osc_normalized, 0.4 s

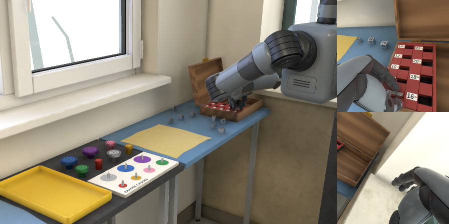R 349 -495 264, 0 0 -100, 100 0 0, 96, tips 17 -13 122, 29 106 123, 6 107 125, -18 107 121. L 462 -151 57, 13 -35 -93, -69 -70 17, 4, tips 17 -31 124, 25 -60 124, 6 -43 73, -13 -40 65. Base. Camera -543 1459 618, 63 -71 -30, -74 -67 3

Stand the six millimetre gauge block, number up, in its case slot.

[0.000, 0.000, 0.000, 0.000, 0.000, 0.000, -1.00, 0.000, 0.000, 0.000, 0.000, 0.000, 0.000, 0.000, 0.000, 0.000, 0.000, 0.000, 0.000, -0.003, 0.016, 0.047, 0.006, -0.002, -0.008, 0.88, 0.000, 0.000, 0.000, 0.001, -0.006, 0.004, 0.000, 0.000, 0.000, 0.000, 0.000, 0.000, 0.000, 0.000, 0.000]
